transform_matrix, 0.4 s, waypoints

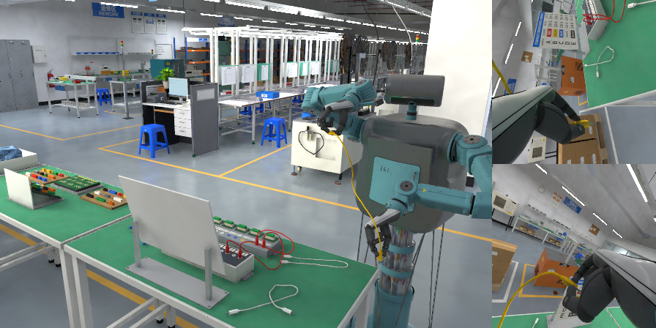R 559 -9 569, 47 11 -88, 85 -33 41, 0, tips 19 35 106, 19 56 108, 7 44 63. L 519 189 223, 37 43 -82, -81 59 -6, 0, tips 15 -36 124, 16 -56 125, 7 -44 63. Base. Camera 1548 744 832, -62 -73 -28, -76 65 1
right matrix: 0.244 0.850 0.467 0.559 0.937 -0.331 0.114 -0.009 0.251 0.410 -0.877 0.569; gripper: 0.000; thumb: 0.019 0.035 0.106; index: 0.019 0.056 0.108; middle: 0.007 0.044 0.063
left matrix: -0.458 -0.807 0.374 0.519 -0.684 0.588 0.431 0.189 -0.568 -0.058 -0.821 0.223; gripper: 0.000; thumb: 0.015 -0.036 0.124; index: 0.016 -0.056 0.125; middle: 0.007 -0.044 0.063
base: 0.000 0.000 0.000

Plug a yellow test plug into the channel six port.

right matrix: 0.244 0.849 0.468 0.560 0.937 -0.331 0.112 -0.009 0.250 0.411 -0.877 0.568; thumb: 0.019 0.051 0.098; index: 0.023 0.039 0.094; middle: 0.007 0.045 0.063
left matrix: -0.458 -0.806 0.374 0.519 -0.683 0.589 0.432 0.189 -0.569 -0.057 -0.821 0.223; thumb: 0.018 -0.060 0.114; index: 0.021 -0.032 0.114
